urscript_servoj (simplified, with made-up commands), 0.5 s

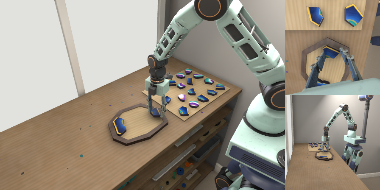R joints -24 39 -23 113 27 34 70, 476 42 51, -1 0 -100, -100 -5 1, 59. Torso joints 433. Base. Camera 41 708 754, 49 -63 -61, -79 -61 -1
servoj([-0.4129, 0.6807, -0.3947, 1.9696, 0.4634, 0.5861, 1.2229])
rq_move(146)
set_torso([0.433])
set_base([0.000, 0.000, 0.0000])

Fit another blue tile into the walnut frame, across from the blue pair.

servoj([-0.3955, 0.6971, -0.3811, 1.9739, 0.4748, 0.5639, 1.2054])
rq_move(157)
set_base([0.000, 0.000, 0.0001])
